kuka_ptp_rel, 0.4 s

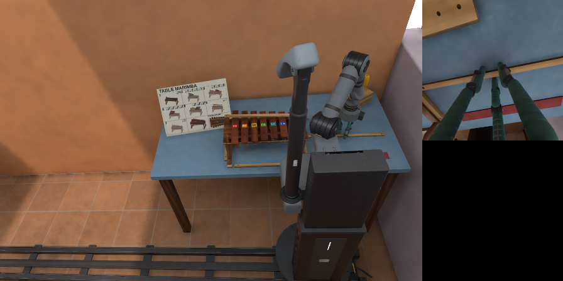R joints 0 37 43 124 -4 15 111, 465 -188 15, 1 0 -100, 47 -88 0, 35. Torso joints 745. Base. Camera -740 295 1329, 67 15 -73, 6 -99 -15

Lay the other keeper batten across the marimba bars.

PTP_REL {A1 0.07, A2 -0.09, A3 0.03, A4 0.01, A5 -0.03, A6 0.00, A7 -0.34}
GRIP(0.0)
